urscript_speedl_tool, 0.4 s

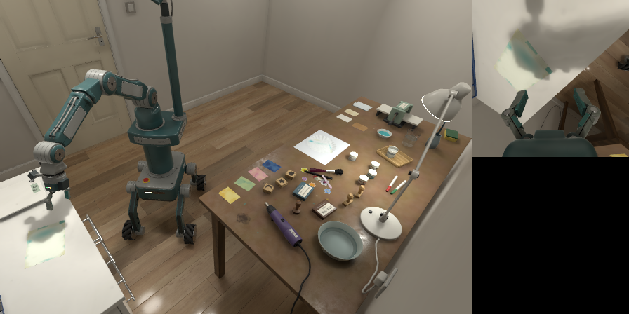R -623 763 616, -7 95 -31, 18 32 93, 68. Base. Camera 946, 2 65 76, 100 -3 0

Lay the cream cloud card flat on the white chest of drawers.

speedl(in_tool([0.001, 0.028, -0.063, 0.00, 0.00, 0.00]), a=5)
rq_move(6)
set_base([0.000, 0.000, 0.000])
